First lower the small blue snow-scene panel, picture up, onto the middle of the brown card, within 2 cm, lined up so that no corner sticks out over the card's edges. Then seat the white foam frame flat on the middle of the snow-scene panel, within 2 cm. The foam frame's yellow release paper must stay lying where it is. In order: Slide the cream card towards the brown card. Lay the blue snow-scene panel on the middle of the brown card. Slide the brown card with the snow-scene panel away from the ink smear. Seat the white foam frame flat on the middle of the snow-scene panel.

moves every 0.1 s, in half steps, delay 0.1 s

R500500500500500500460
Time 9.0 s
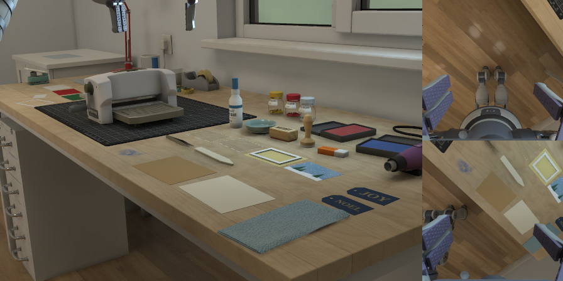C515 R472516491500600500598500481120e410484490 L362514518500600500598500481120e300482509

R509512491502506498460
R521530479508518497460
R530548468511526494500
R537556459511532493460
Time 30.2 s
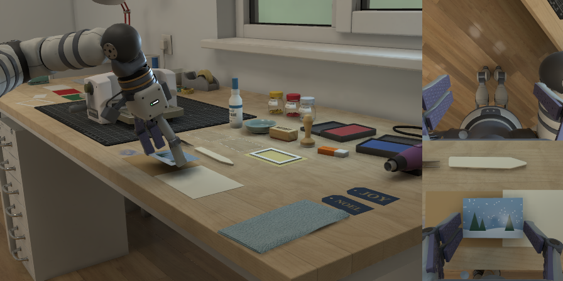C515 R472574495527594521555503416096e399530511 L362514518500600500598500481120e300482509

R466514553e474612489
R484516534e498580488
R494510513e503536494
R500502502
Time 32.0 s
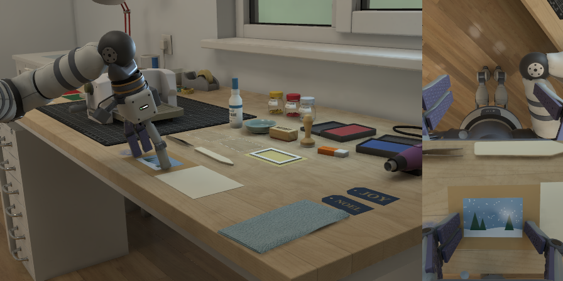C515 R466579505521596518553504415104e393549509 L362514518500600500598500481120e300482509

hold
R498500500
R490496499503506496500e485518496
R482494500505512489500e482556484
R474496501506514487500e482586472
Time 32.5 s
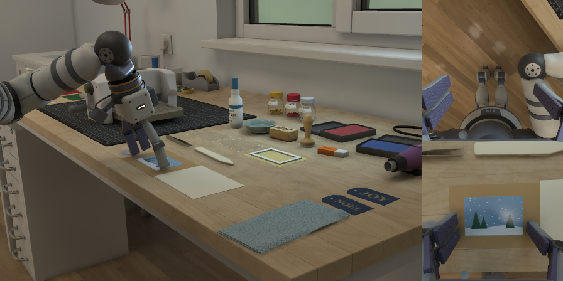C515 R464579505523595519551504414104e392550509 L362514518500600500598500481120e300482509

R474502501506512487500e485590464
R482510500e492564471
R494516499502502498500e498534484
R503512494e503508496
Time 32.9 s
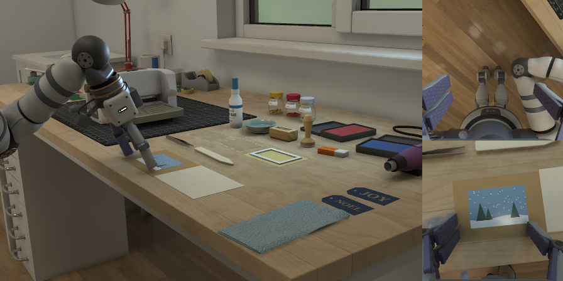C515 R460579505532593520545503411104e388566503 L362514518500600500598500481120e300482509

R510506487e506494503
R517506476e511486509
R524506467e518480512
R527506462e520476514
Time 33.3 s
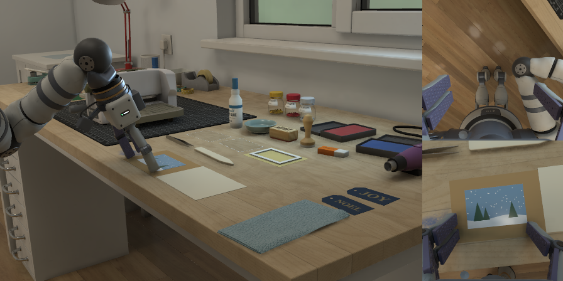C515 R462580502532593521545505411105e390565503 L362514518500600500598500481120e300482509

R527504462e522472513
R527504460e524472513
R527504460e526472513
R527506462e526470513
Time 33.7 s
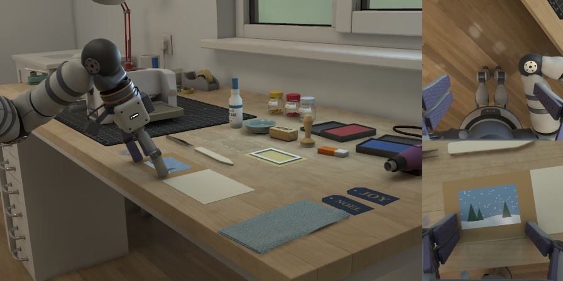C515 R467580494531593521545505411104e395560507 L362514518500600500598500481120e300482509

R525504462e528468511
R525504462e531468508
R526506464e529470506
R517506478e517480504
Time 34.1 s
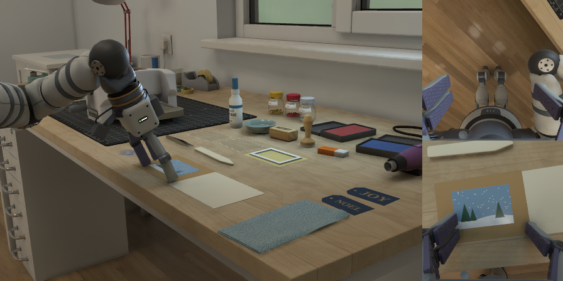C515 R472580487531593521545505411104e401552509 L362514518500600500598500481120e300482509

Re502492502
R503504496
R502504498
hold
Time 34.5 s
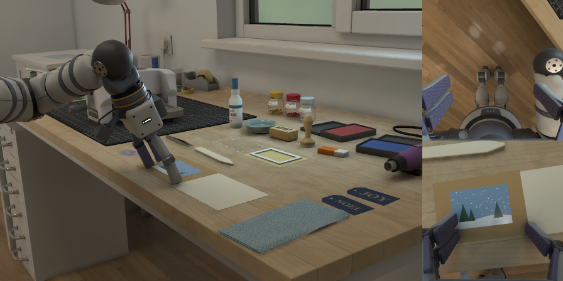C515 R474580485531593521545505411104e404549510 L362514518500600500598500481120e300482509

R506494501
R519474506e511464505
R541464517502498498500e527450505
R566468528e544460500
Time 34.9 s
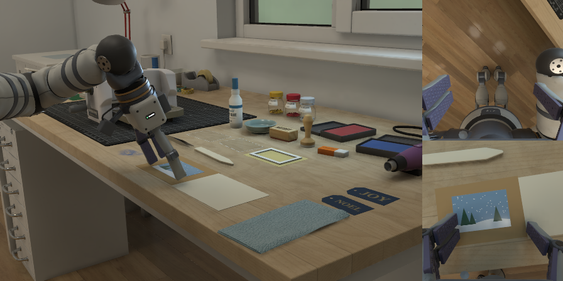C515 R476577486532593520545504411104e405546510 L362514518500600500598500481120e300482509

R579484532502498498500e552482495
R553494521
R517498508
R500498500
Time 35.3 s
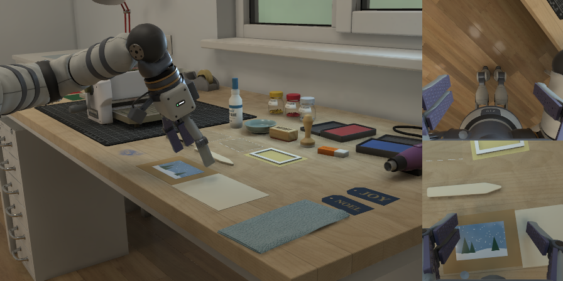C515 R488574491532592521546505411104e413541510 L362514518500600500598500481120e300482509

hold
hold
R532500514
R564498526502498498500
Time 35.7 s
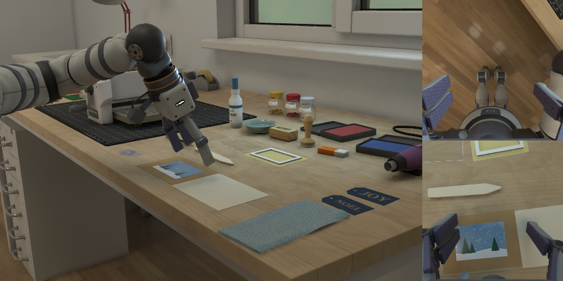C515 R489574491532592522546505411104e413541510 L362514518500600500598500481120e300482509

R585498535503496496500e553492487
R592496539e560494482
R596494538503498496500e564492478
R598494538503498496500e565486473
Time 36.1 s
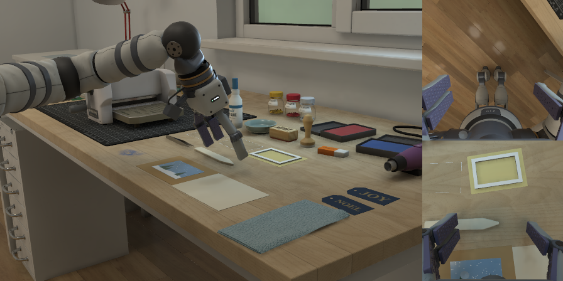C515 R506573499533592523548505412104e424539507 L362514518500600500598500481120e300482509

R594494538503496496500e568488467
R589498537503496494500
R572512529
R553524521503498496500
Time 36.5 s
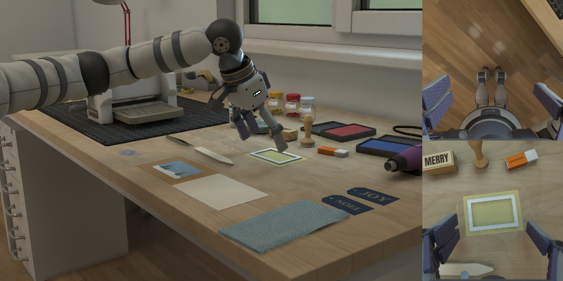C515 R525573506534591525550505413104e438536501 L362514518500600500598500481120e300482509

R528518513
R511508505
hold
R500500500502500498500
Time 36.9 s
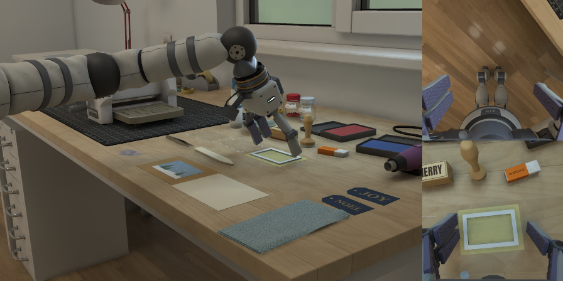C515 R530576509535590526550505414104e443536497 L362514518500600500598500481120e300482509

hold
hold
R497512504500502500500
R495522507500504500500
